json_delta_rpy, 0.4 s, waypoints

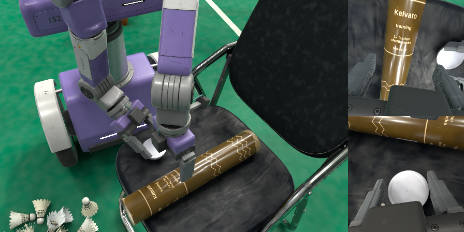R 431 34 452, 58 46 -67, 59 -80 -3, 67. L 546 45 533, 0 0 -100, -98 -18 0, 94. Camera 933 -110 1161, -61 25 -75, 38 93 0

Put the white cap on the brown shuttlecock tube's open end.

{"right": {"position": {"x": 6.0, "y": -35.1, "z": 29.8}, "rotation": {"roll": 8.3, "pitch": 8.3, "yaw": -5.6}, "grip": 0.61}}
